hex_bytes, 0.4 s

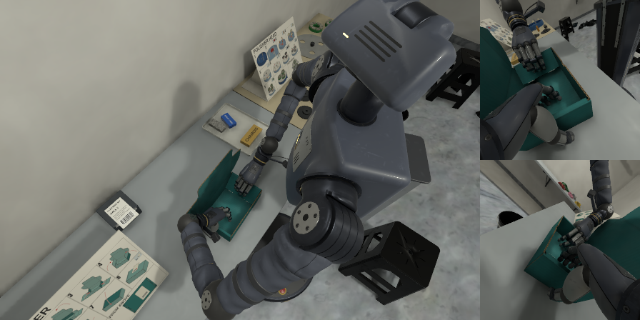R 98 1035 493, -18 97 -13, -52 -21 -83, 58, tips 15 11 124, 21 84 125, 4 83 125, -13 84 122, -28 86 109. L -7 1058 324, 23 96 -14, -57 1 -82, 77, tips 15 -3 124, 21 -89 125, 3 -102 124, -12 -91 120, -28 -90 109. Base. Camera 1077, 5 85 52, 100 -6 0

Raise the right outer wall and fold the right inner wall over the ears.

80C77B8B6A5880680267D8008008008007F27FF8008008008008008008008008008008008008008008003A0800800800800800800800800800800800800800800800800800800
